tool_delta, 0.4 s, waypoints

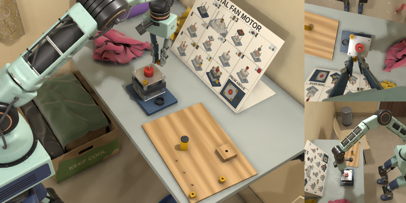R 26 934 1084, 0 100 0, -84 0 54, 18. Base. Camera 1092, 0 73 69, 100 0 0

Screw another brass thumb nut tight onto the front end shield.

R482542514499500487482 B500500500
